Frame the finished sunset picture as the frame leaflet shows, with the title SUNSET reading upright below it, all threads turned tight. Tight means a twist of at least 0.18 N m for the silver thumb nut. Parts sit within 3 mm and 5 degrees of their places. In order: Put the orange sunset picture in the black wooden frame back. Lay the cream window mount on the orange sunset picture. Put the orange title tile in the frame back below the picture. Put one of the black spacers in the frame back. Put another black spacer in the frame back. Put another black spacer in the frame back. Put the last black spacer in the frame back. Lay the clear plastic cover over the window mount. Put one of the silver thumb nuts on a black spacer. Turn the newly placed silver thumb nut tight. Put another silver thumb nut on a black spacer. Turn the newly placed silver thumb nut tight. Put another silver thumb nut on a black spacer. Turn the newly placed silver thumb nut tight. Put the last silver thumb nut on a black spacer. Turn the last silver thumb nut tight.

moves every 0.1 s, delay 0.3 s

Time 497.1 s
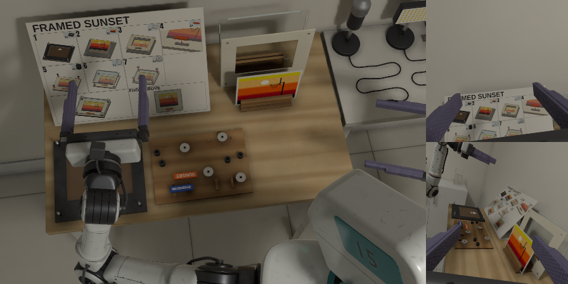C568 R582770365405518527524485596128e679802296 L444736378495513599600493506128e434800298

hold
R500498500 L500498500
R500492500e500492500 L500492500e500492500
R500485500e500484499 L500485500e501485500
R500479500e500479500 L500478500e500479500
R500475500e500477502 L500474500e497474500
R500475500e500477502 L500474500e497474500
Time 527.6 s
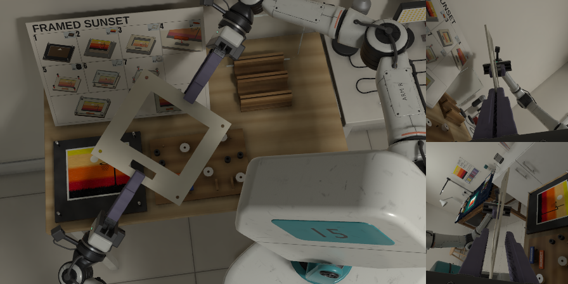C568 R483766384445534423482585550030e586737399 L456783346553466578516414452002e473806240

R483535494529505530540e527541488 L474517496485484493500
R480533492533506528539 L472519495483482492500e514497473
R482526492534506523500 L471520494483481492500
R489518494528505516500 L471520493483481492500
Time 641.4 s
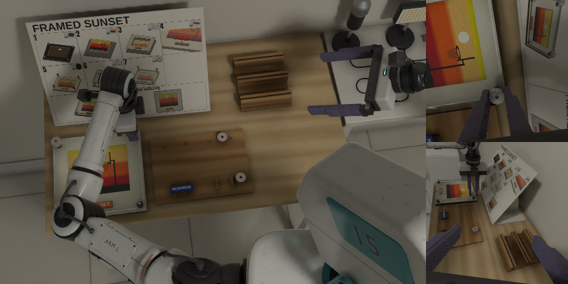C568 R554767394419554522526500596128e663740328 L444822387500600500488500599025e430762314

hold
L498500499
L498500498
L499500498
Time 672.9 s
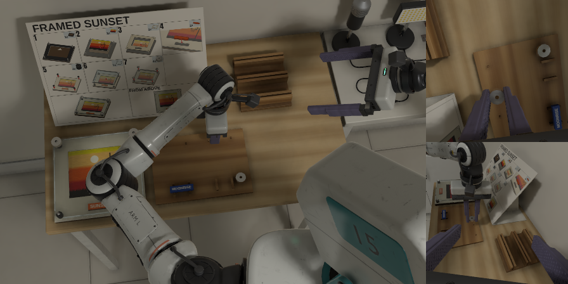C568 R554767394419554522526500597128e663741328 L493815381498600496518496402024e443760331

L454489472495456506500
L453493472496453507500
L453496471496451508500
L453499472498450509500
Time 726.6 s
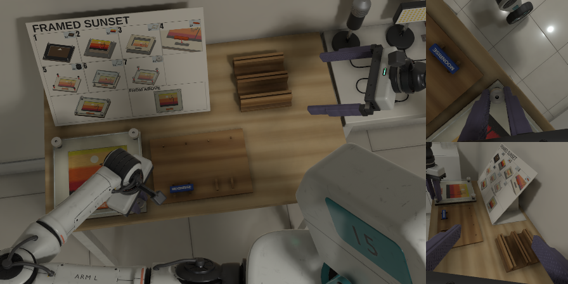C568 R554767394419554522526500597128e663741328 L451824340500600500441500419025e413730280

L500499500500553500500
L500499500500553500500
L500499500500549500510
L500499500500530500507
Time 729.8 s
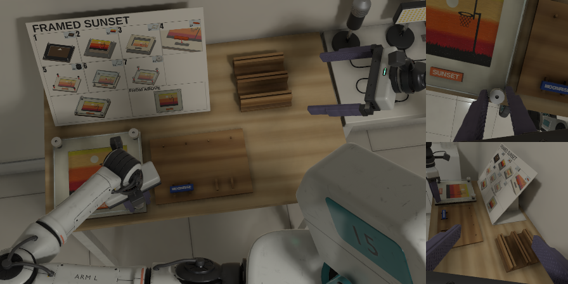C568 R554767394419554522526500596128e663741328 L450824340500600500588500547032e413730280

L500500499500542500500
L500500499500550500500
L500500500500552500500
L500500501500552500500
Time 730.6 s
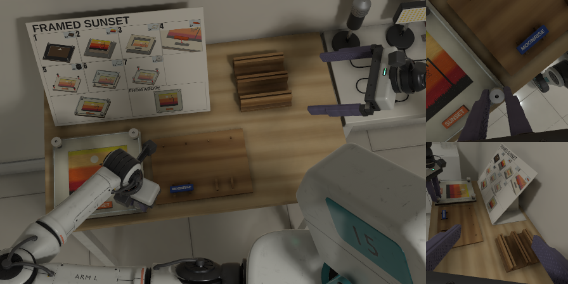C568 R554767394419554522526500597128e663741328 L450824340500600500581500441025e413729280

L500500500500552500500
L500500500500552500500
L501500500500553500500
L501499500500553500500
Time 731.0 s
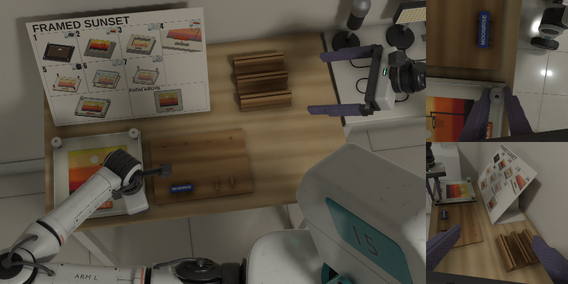C568 R554767394419554522526500597128e663741328 L450824340500600500516500401025e413729280

L501499500500552500500
L500499500500552500500
L500499500500552500500
L500499500500552501500
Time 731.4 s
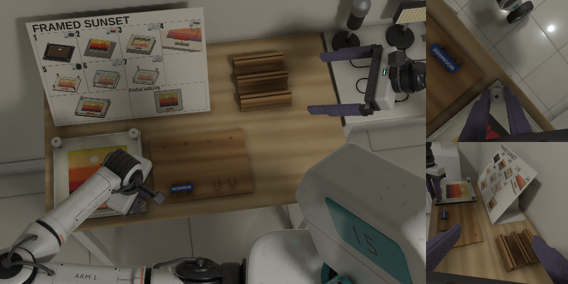C568 R554767394419554522526500597128e663741328 L450824340500600500441500419025e413729280

L500499500500552501500
L500499500500553500500
L500499500500549500510
L500499500500530500507
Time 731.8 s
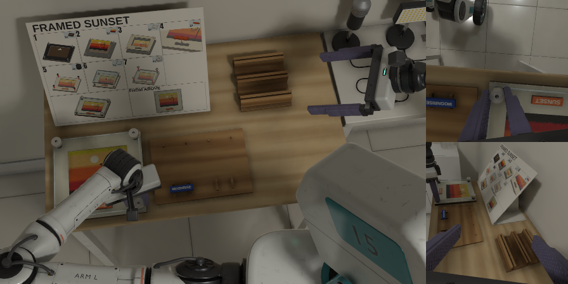C568 R554767394419554522526500597128e663741328 L450824340500600500401500484025e413729281

L500499500500506500500
L500500499500479501500
L500500499500458500500
L500500500500449500500
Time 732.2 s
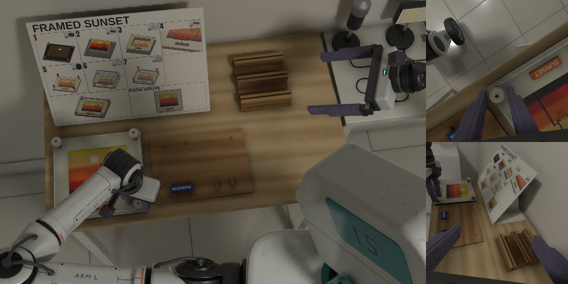C568 R554767394419554522526500597128e663741328 L450824340500600500404500528032e413729280

L500500500500448500500
L500501500500448500500
L500500500500448499500
L500500500500448499500
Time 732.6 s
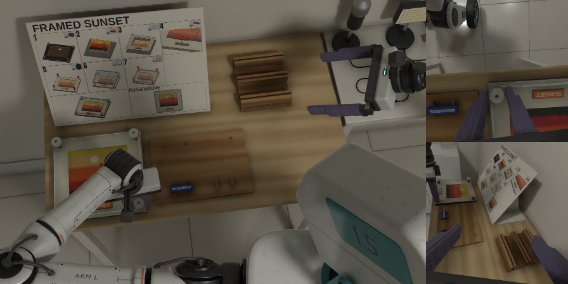C568 R554767394419554522526500597128e663741328 L451824340500600500408500460032e413729281

L500500500500448500500
L500500500500448500500
L500500500500448500500
L500500500500447500500
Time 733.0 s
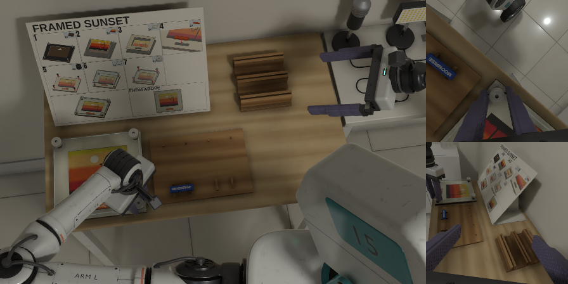C568 R554767394419554522526500597128e663741328 L450824340500600500463500407032e413729281

L500500500500451500483
L500500500500470500500
hold
hold
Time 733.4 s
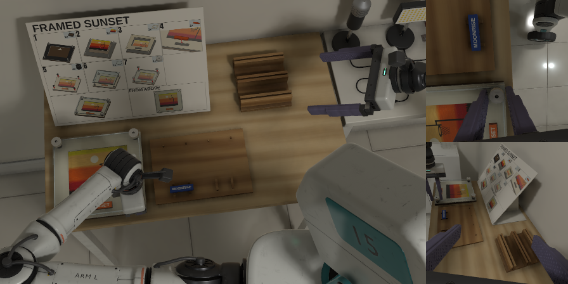C568 R554767394419554522526500596128e663741328 L450824340500600500538500407032e413729281

hold
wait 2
L500500500500514500500
L500500500500527500500
L500500500500531500500
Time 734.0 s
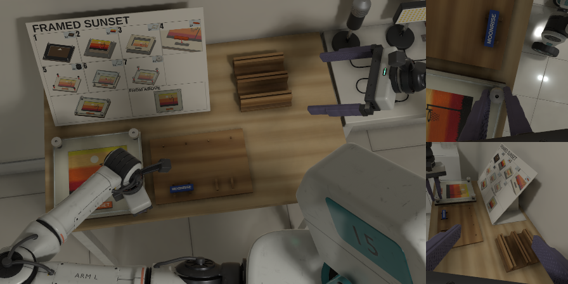C568 R554767394419554522526500597128e663741328 L450824340500600500546500411025e413729281

L500500500500532500500
L500500500500532500500
L500500500500532500500
L500500500500531500500
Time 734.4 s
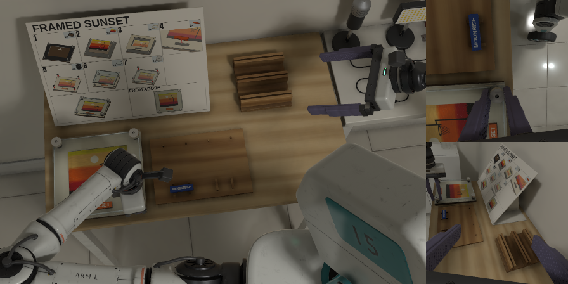C568 R554767394419554522526500597128e663741328 L450824340500600500510500401025e413729281

L500500500500529500500
L500500500500519500500
L500500500500495500500
hold
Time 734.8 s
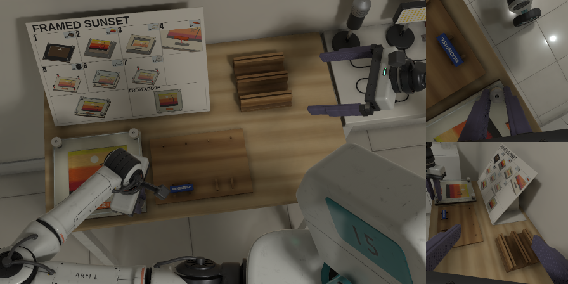C568 R554767394419554522526500597128e663741328 L450824340500600500464500407025e413729281

hold
hold
hold
L500500500500508500500
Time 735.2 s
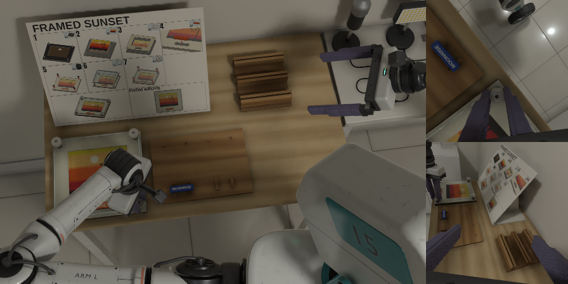C568 R554767394419554522526500597128e663741328 L450824340500600500463500407025e413729281

L500500500500516500500
L500500500500520500500
L500500500500519500500
L500500500500497500500
L500500500500489500500
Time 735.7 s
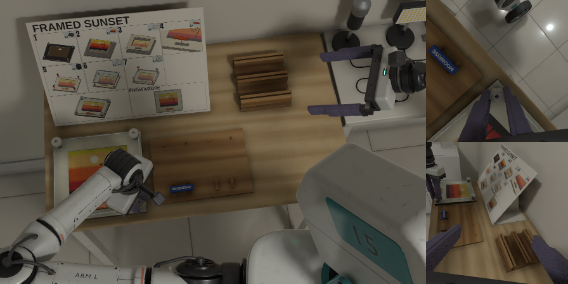C568 R554767394419554522526500597128e663741328 L450824340500600500450500414025e413729281

hold
hold
hold
L500500500500499500510
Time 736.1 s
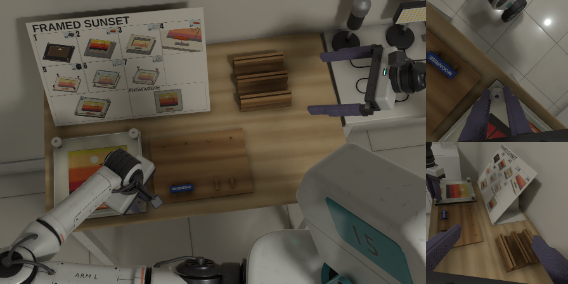C568 R554767394419554522526500597128e663741328 L450824340500600500448500414025e413729281

L500500500500499500509
hold
L500500500500500500500
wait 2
L500496500
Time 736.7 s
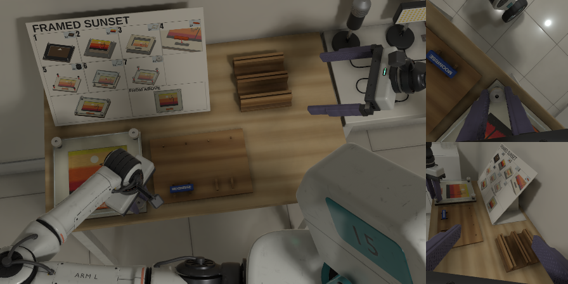C568 R554767394419554522526500597128e663741328 L450824340500600500449500414034e413729281

L500491501
L498484504
L495478507500500500533
L490471513
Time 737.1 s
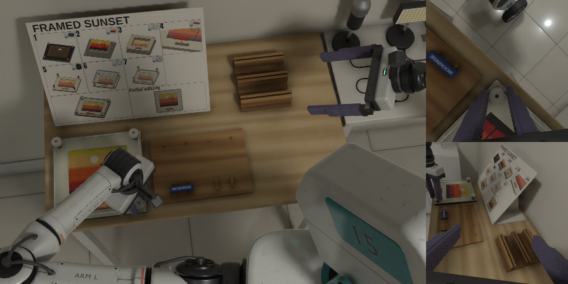C568 R554767394419554522526500597128e663741328 L450822340500600500449500414034e413728280

L488466518500500500540
L486464522499500500540
L485466524499500500540
L486473522500500500540
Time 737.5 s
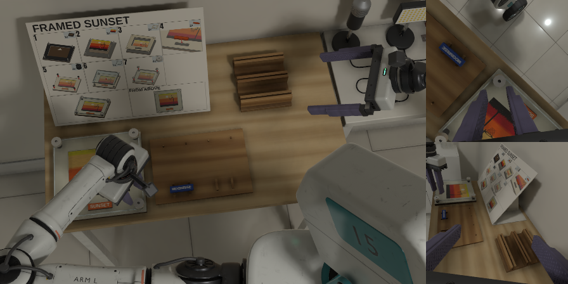C568 R554767394419554522526500597128e663741328 L447810346500600501449500414034e413727280

L488479518500500500540
L492486512500500501535
L495492507
hold
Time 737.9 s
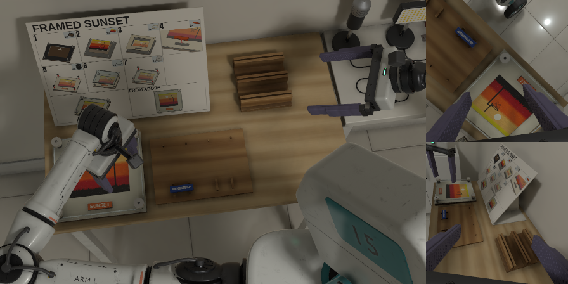C568 R554767394419554522526500596128e663741328 L441797355500600500449500414113e413734285

L499499501500500500500
hold
hold
hold
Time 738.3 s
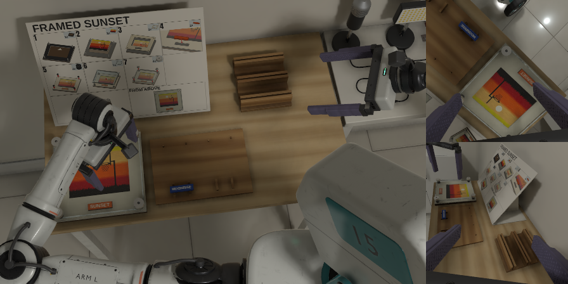C568 R554767394419554522526500596128e663741328 L440795357500600500449500414128e414736287

hold
hold
hold
hold
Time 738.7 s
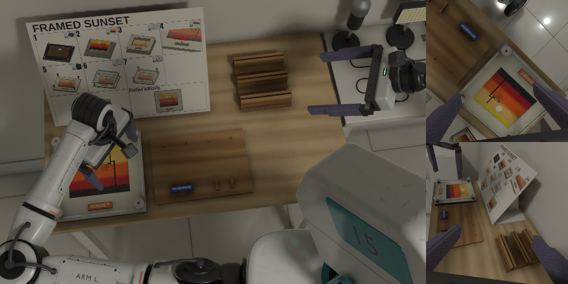C568 R554767394419554522526500596128e663741328 L440795357500600500449500414128e414736287

hold
hold
hold
hold
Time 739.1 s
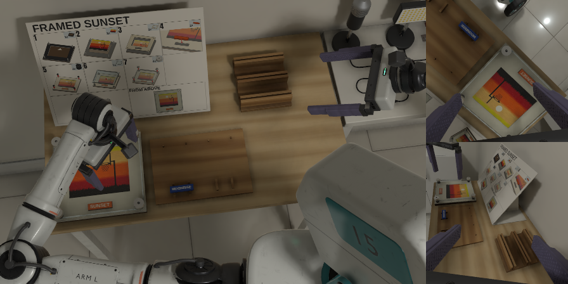C568 R554767394419554522526500596128e663741328 L440795357500600500449500414128e414736287

done
